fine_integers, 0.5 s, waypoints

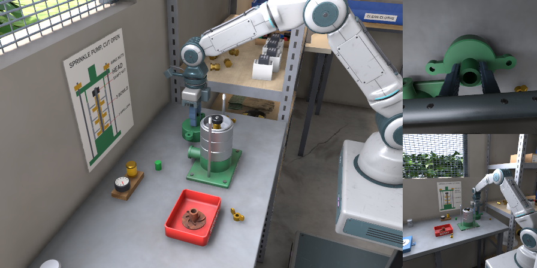R 635 53 59, 0 0 -100, 4 -100 0, 29. Base. Camera 303 912 629, 28 -78 -56, -94 -34 1
63508,5338,5930,-31410,-595,15,2938,0,0,0

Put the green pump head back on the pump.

63491,5382,11368,-31410,-594,-4,1960,-1,0,-1
